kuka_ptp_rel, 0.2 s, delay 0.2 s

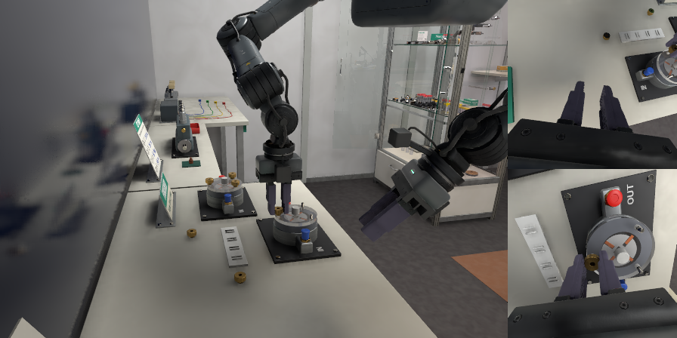R joints 58 11 -98 86 -73 -30 87, 354 -6 933, 0 0 -100, -97 26 0, 22. L joints 24 80 -87 125 9 -22 -125, 331 263 1007, 55 -38 -74, -58 -82 -1, 26. Torso joints 640. Base. Camera 742 681 1299, -41 -85 -33, -90 43 -1

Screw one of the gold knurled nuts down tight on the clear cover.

R: PTP_REL {A1 -0.97, A2 0.20, A3 1.27, A4 -0.15, A5 -0.61, A6 -0.98, A7 23.38}
R: GRIP(0.0)
L: PTP_REL {A1 -0.03, A2 -0.05, A3 -0.02, A4 -0.05, A5 0.05, A6 0.01, A7 -0.03}
